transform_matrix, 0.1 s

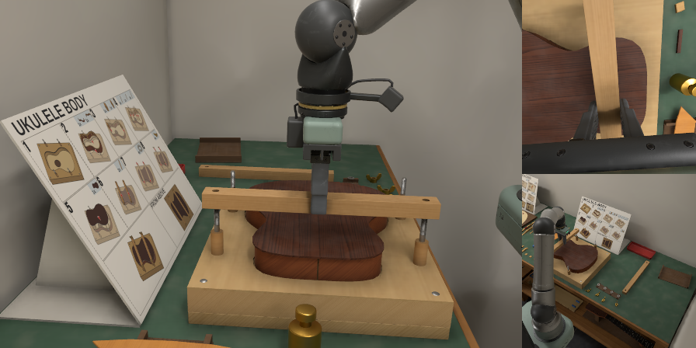R 518 308 141, 0 -1 -100, 1 100 -1, 27. Base. Camera 545 995 398, 7 -95 -31, -100 -8 1
matrix: -1.000 0.006 -0.004 0.518 0.006 1.000 -0.005 0.308 0.004 -0.005 -1.000 0.141; gripper: 0.027
base: 0.000 0.000 0.000

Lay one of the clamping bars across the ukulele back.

matrix: -1.000 0.006 -0.004 0.517 0.006 1.000 -0.005 0.308 0.004 -0.005 -1.000 0.136; gripper: 0.000
